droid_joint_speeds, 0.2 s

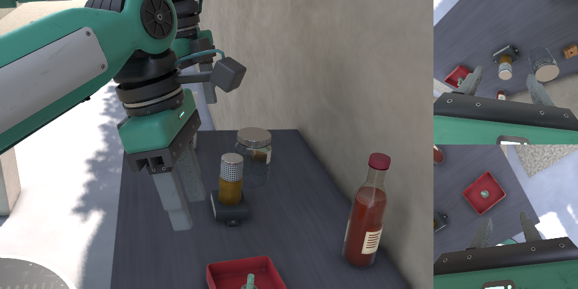R joints 61 80 -50 126 -104 96 65, 479 -430 202, 28 -13 -95, -40 -92 1, 51. L joints 93 9 -85 98 82 -86 -137, 537 -111 198, 20 -15 -97, 71 70 4, 80. Torso joints 463. Base. Camera 414 -867 495, 19 88 -44, 98 -19 4

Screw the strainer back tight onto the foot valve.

[0.00, 0.00, 0.00, 0.00, 0.00, 0.00, 0.00, 0.54, 0.00, 0.06, 0.02, 0.12, -0.02, 0.00, 0.10, 0.27, 0.000, 0.000, 0.000, 0.00]
